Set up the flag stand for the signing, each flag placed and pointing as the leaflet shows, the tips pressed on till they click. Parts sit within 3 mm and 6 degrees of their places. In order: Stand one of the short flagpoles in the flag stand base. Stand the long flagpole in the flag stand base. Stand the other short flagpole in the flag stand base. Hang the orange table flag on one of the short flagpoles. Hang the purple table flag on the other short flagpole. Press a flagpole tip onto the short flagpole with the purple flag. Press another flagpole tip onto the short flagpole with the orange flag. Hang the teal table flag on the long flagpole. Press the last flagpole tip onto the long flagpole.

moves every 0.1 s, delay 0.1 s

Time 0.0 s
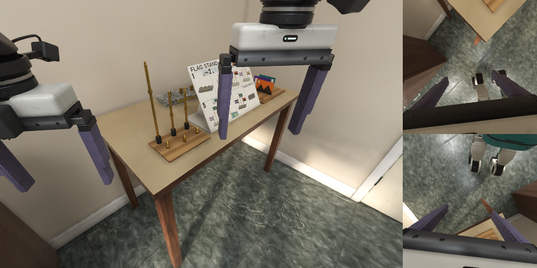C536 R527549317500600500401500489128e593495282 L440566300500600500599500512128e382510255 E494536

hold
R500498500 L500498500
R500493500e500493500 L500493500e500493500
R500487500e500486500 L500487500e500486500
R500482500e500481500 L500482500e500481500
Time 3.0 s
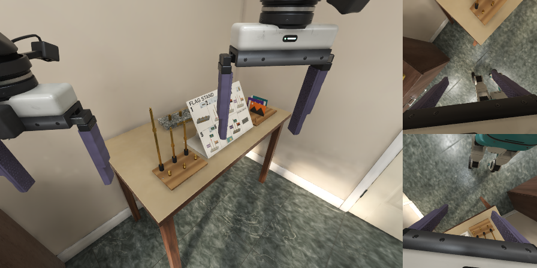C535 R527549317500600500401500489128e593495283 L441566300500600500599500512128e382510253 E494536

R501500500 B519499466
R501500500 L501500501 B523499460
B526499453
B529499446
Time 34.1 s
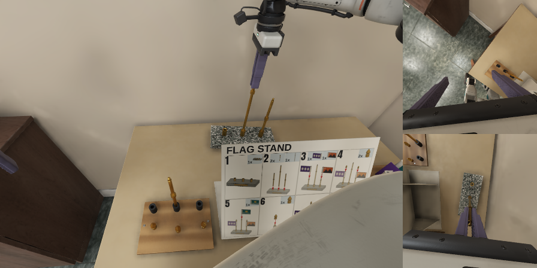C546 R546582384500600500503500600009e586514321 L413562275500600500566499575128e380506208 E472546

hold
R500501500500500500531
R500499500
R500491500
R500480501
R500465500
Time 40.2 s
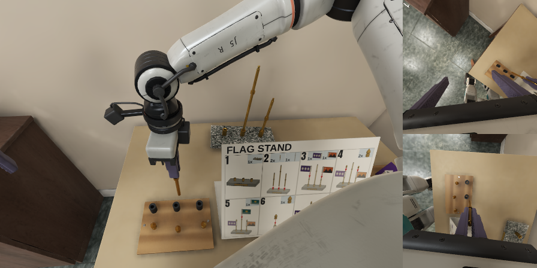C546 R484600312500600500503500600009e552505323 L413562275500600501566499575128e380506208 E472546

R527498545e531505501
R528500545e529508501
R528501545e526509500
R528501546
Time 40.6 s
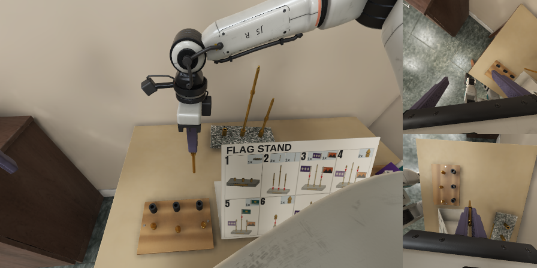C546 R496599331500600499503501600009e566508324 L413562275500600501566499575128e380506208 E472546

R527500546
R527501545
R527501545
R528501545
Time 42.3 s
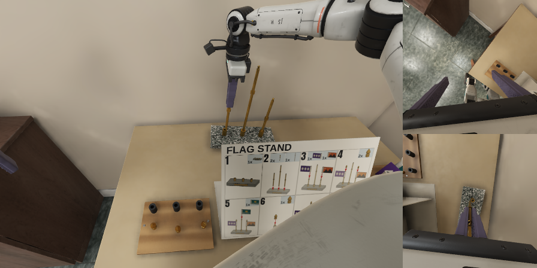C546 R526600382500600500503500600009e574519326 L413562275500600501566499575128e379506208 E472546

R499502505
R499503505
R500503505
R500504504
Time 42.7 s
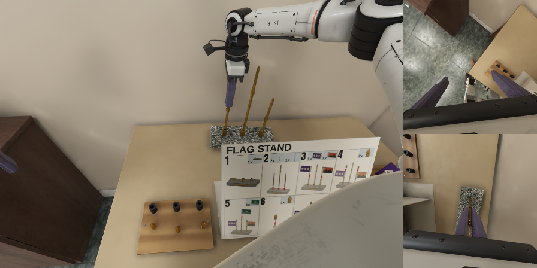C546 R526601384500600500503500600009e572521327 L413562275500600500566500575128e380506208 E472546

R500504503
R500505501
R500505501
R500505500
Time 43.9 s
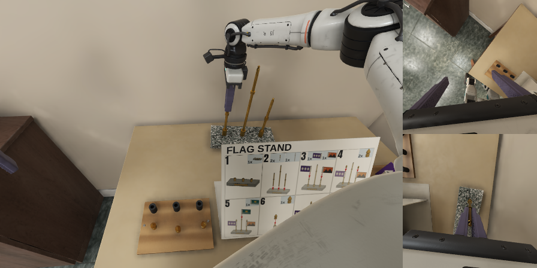C546 R526608385500600500503500600009e571524328 L413562275500600501566499575128e380506208 E472546

R500505501
R500505501
R500506501
R500506501
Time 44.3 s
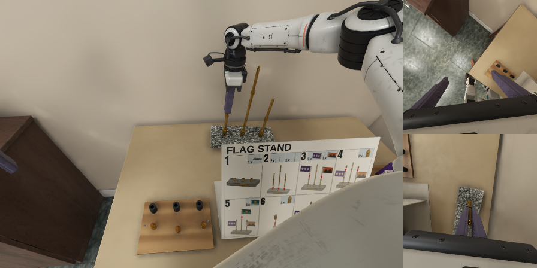C546 R526611385500600500503500600009e571525328 L413562275500600501566499575128e380506208 E472546

R500504501
hold
hold
R500501501500500500531
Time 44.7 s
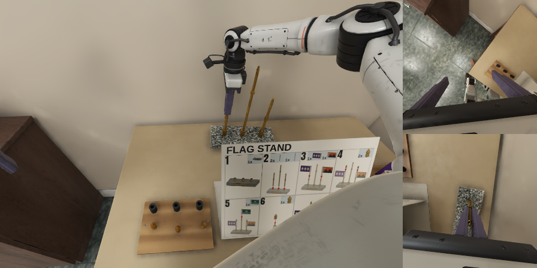C546 R526612386500600500503500600009e571526328 L413562275500600501566499575128e380506208 E472546

R500499501500500500525
R500492500
R500482500501500500500
R500467500e502482496
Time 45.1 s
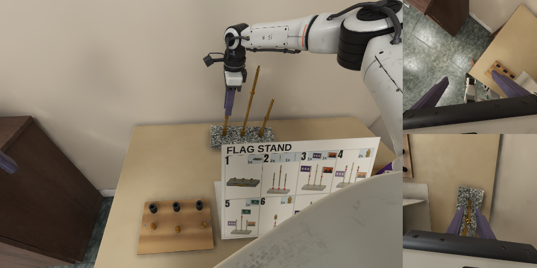C546 R526609385500600500503500600034e571525328 L413562275500600500566500575128e380506208 E472546

R500455499500501500500
R499448499500503501500
R500447500500506501500
R501447500500509502500
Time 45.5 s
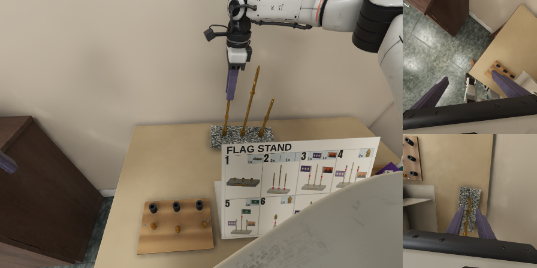C546 R526589386499600501506499600034e572517326 L413562275500600500566500575128e380506208 E472546

R502448500500511502500
R508450500500511502500
R514452501500511502500
R526459502500511502500
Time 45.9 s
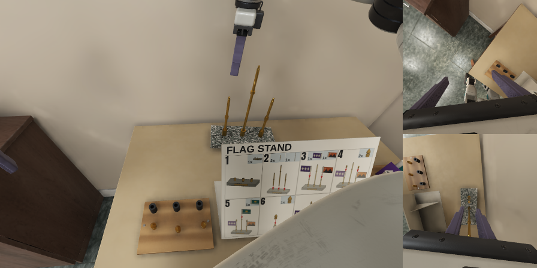C546 R528566386495600502522499598034e573509323 L413562275500600500566499575128e380506208 E472546

R536468503500511502500e515488490
R544481503501511502500
R549491503501511502500
R552499504501511502500
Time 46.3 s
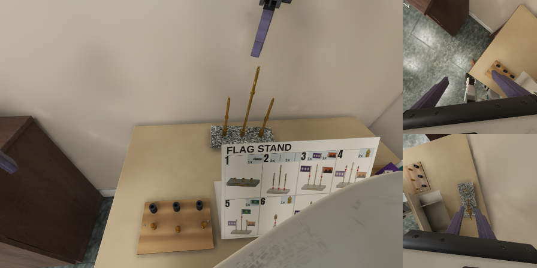C546 R545555387492600504538499592034e580504319 L413562275500600501566499575128e380506208 E472546

R552503504501511502500
R552507501501512502500
R552510498501512502500
R550513494501511502500
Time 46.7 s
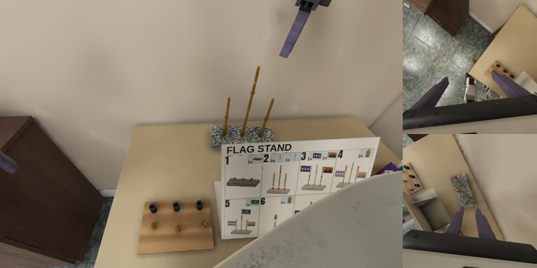C546 R568556388489599507554500584034e594508314 L413562275500600501566499575128e380506208 E472546

R548516490501511501500
R546519485502511501500
R543522481502511502500
R540525477501511502500
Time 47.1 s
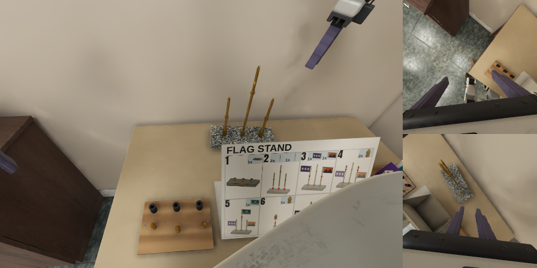C546 R589564382488599512568500574034e609517305 L413562275500600500566499575128e380506208 E472546

R535527475501511501500
R532528472501511501500
R532529470502511502500
R532530469502511501500
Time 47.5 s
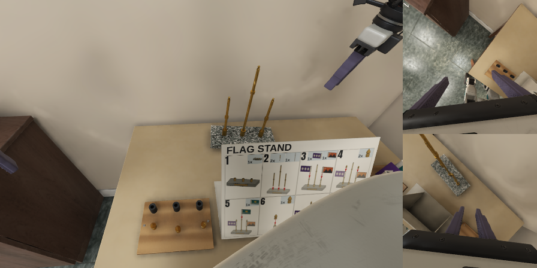C546 R604576371487598517579500561034e622536293 L413562275500600500566499575128e380506208 E472546

R531530469501511501500e511538465
R530530470501511501500e510527462
R531529470501512501500e509520459
R531529469501512501500e507516457
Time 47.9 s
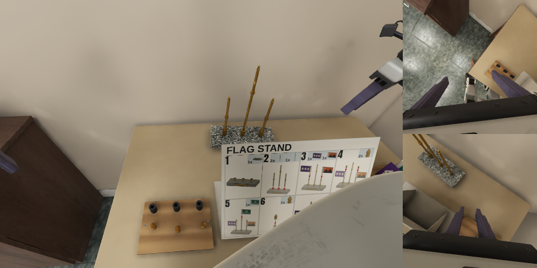C546 R618589358489597522589500546034e628554277 L413562275500600500566499575128e380506208 E472546

R531529469502511501500
R531529470502511501500
R531529470502511501500
R531529470502511500500e493520464
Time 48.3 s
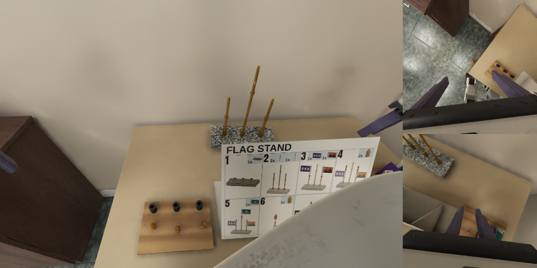C546 R632602344491596527595500530034e629562258 L413562275500600500566499575128e380506208 E472546

R531530469502511500500e490520467
R531530470502511501500e489518468
R531529470502511501500e489515471
R529527472502510500500e489512474
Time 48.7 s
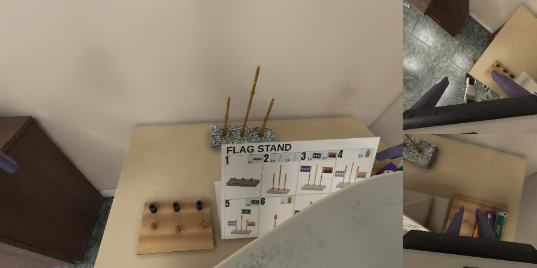C546 R646615331495595531599501514034e626570243 L413562275500600500566499575128e380506208 E472546

R526523475502509499500e489510479
R519517482501507500500e492508486
R511510489501504500500
R505505495
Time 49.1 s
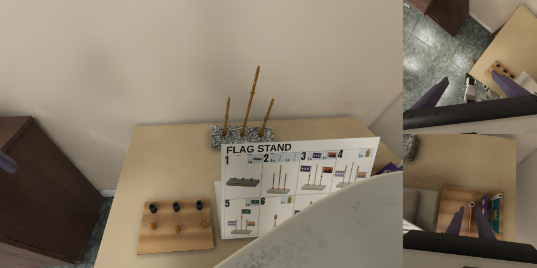C546 R656624321499594534600501502034e621575234 L413562275500600500566499575128e379506208 E472546

hold
hold
hold
R500506500
R501514500500499500500
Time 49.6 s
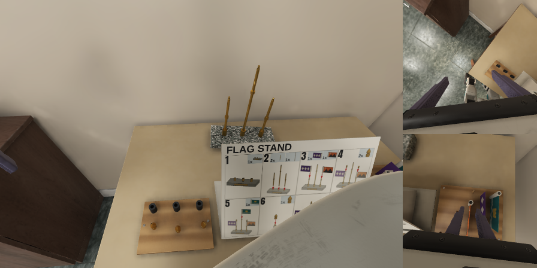C546 R657624320499594535600500501034e621575233 L413562275500600501566499575128e380506208 E472546

R501522500500498500500
R500526500500497500500e501497498
R500521500e503492496
R501513499e502494497
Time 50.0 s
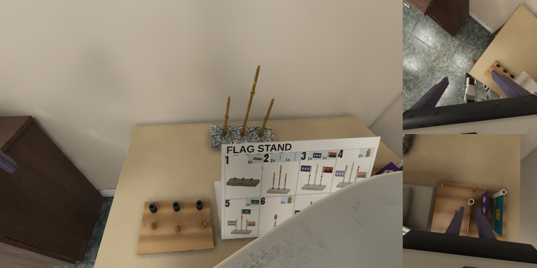C546 R657633320498594534600500504034e620576232 L413562275500600500566499575128e380506208 E472546

R500506500
hold
hold
R500499500500500500466
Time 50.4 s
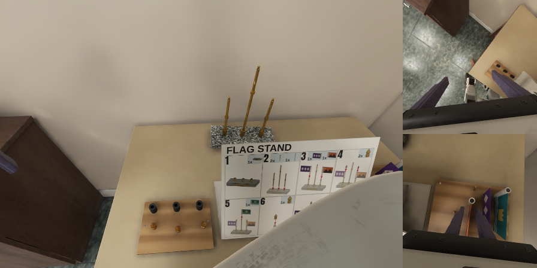C546 R657637320498594535600500504034e621574232 L413562275500600500566500575128e380506208 E472546

hold
hold
R500500500
hold
hold
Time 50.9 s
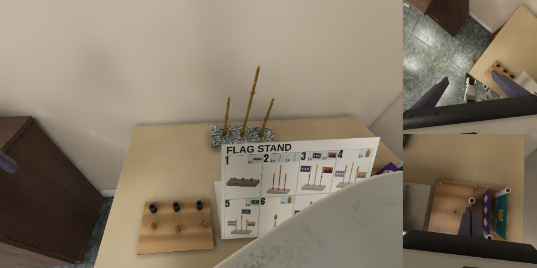C546 R657637320498594535600500504001e621574232 L413562275500600500566499575128e380506208 E472546

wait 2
R500492500e505490497
R500482500e509480495
R500472500e512471494
R499467501500499500500e511471496
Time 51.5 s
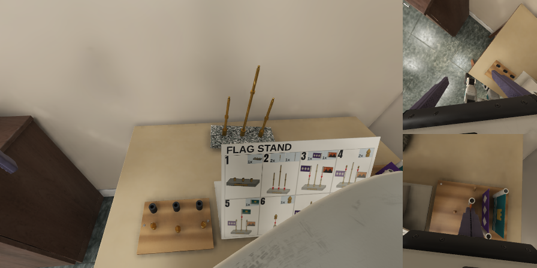C546 R657633320498594534600500504001e623570231 L413562275500600500566500575128e379506208 E472546

R496462504500494500500e509478502
R492459509500488500500e508483508
R485461517500484500500e509486516
R479466526500483500500e510487524
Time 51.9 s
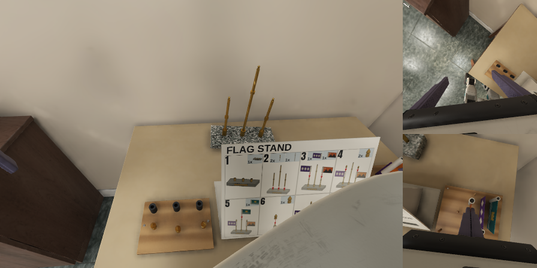C546 R655617322496594534599500513001e627560231 L413562275500600501566500575128e380506208 E472546

R475473531500482500500e510488530
R472478534500482500500e509488534
R471481536500483500500e506491535
R470484536500483500500e504492538
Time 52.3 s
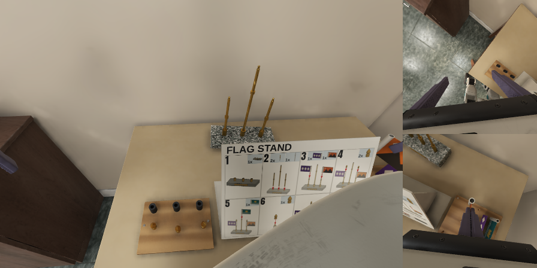C546 R644604335487594532592500539001e631554243 L413562275500600500566500575128e380506208 E472546

R468486535500482500500
R467486534500482500500
R465485532500483500500
R463485530501483500500
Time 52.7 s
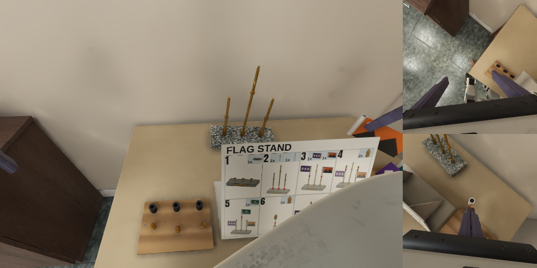C546 R630597351479594527578500563001e632549260 L413562275500600501566500575128e380506208 E472546

R462486527501482500500e494490535
R460486525500482500500e492489534
R458485523500483500500e490488534
R457485520501483500500
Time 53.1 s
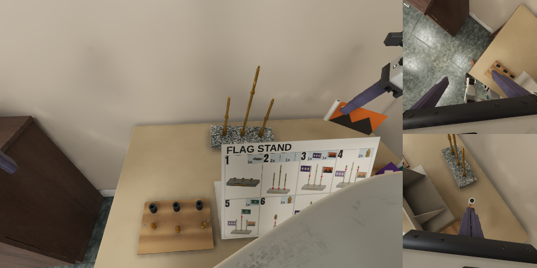C546 R613590363472594520558500581001e630543276 L413562275500600500566500575128e379506208 E472546

R457485518501483501500
R456487516500483500500
R455487515500482500500
R456486514500483500500
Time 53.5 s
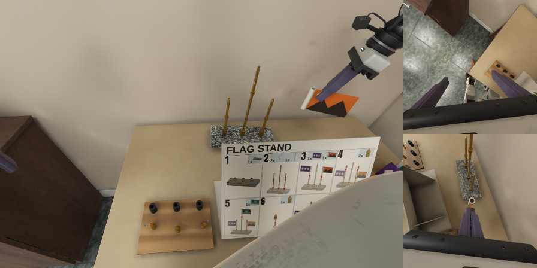C546 R594584371468594512535500594001e624538290 L413562275500600501566500575128e380506208 E472546

R459486514500484500500
R463488512500486501500
R473492509501490501500
R484495505501494500500
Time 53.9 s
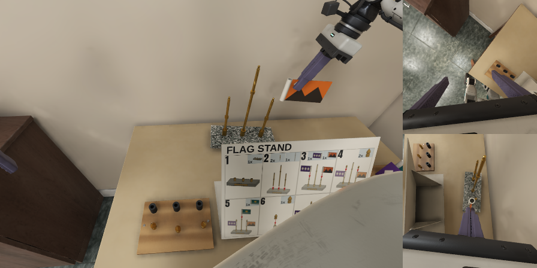C546 R576578377466594504511500599001e615532303 L413562275500600500566500575128e380506208 E472546

R493497502500497500500
hold
hold
hold
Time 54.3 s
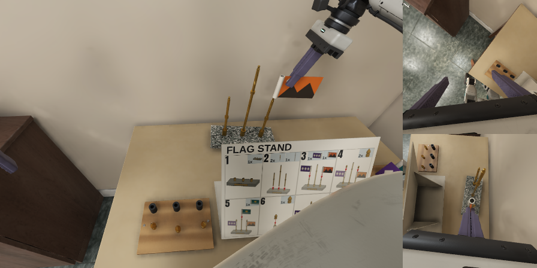C546 R572577378465594502505500600001e612531306 L413562275500600500566500575128e380506208 E472546

R502502506
R503505511
R503507511
R503507508
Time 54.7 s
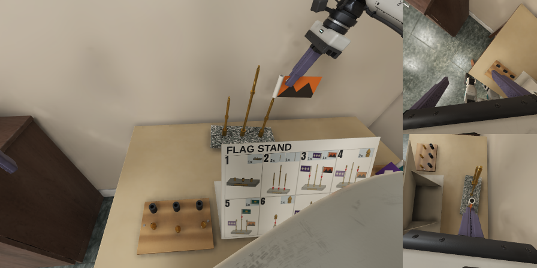C546 R573579381465594502505500600001e611530307 L413562275500600500566499575128e380506208 E472546

R501505504
R500505502
R500505501
R500506500
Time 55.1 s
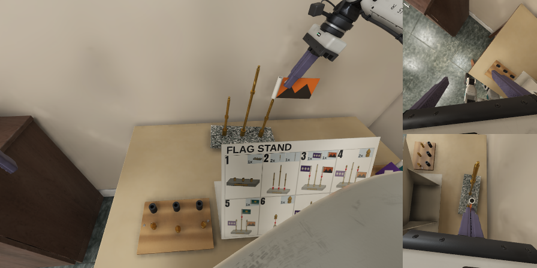C546 R573581383465594502505500600001e609531309 L413562275500600501566499575128e380506208 E472546

R500506499
R501506500e501498499
R500506500
R499508500
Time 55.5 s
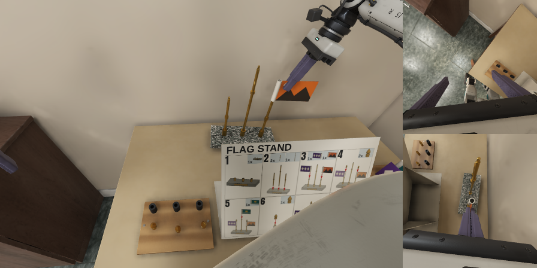C546 R573584383465594502505500600001e610531308 L413562275500600501566499575128e380506208 E472546

R500514500
R501520500
R501527500
R500531500
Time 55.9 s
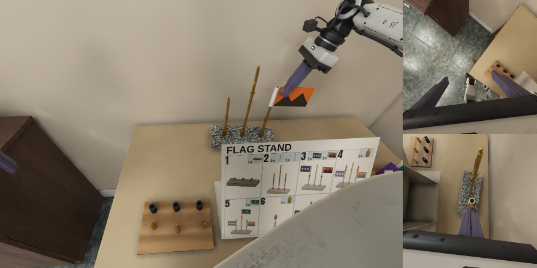C546 R573591383465594502505500600001e610532308 L413562275500600500566499575128e380506208 E472546

R500528500
R500523500
R500516500
R500509500
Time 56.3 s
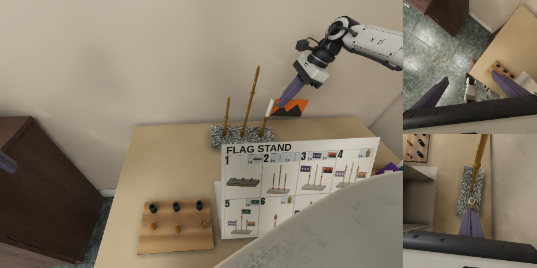C546 R573603383465594502505500600001e610535308 L413562275500600500566499575128e380506208 E472546

hold
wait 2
R500500501500500500533
hold
hold
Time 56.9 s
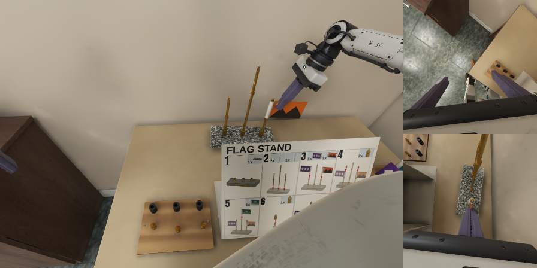C546 R573604383465594502505500600001e610536308 L413562275500600501566499575128e380506208 E472546

hold
hold
hold
hold
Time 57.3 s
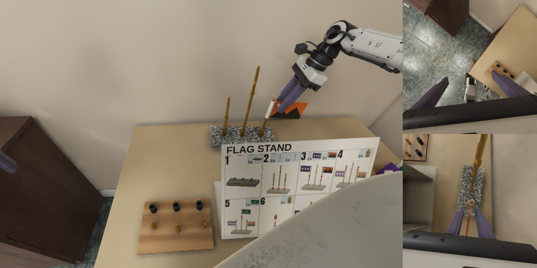C546 R573604383465594502505500600034e610536308 L413562275500600500566499575128e380506208 E472546

hold
R500495500
R500486500
R500474499500501500500
R501461499500502500500
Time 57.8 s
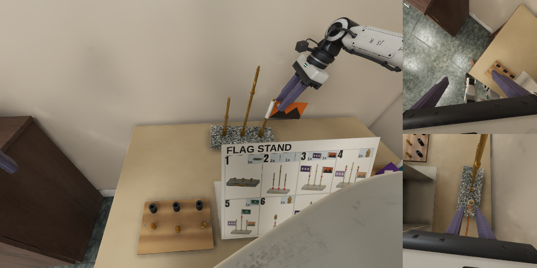C546 R573601383465594502505500600034e610535308 L413562275500600500566500575128e380506208 E472546

R506458496500505500500
R513466491500509500500
R524481484500512500500
R535495476499514500500
